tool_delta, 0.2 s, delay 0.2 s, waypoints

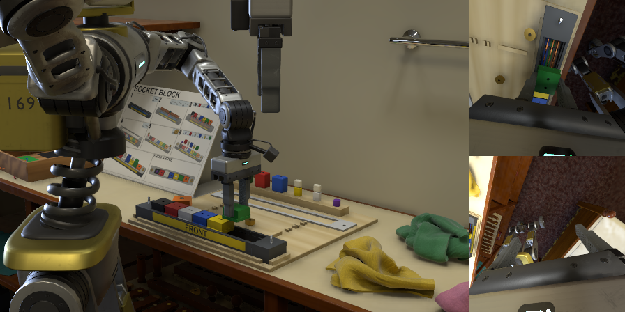R 41 132 835, 0 100 0, 0 0 -100, 110. L 3 482 1443, 0 100 0, -67 0 -74, 38. Base. Camera 1361, 0 24 97, 100 0 0

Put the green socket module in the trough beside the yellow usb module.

R500500500 L500500525500500500495 B500500500
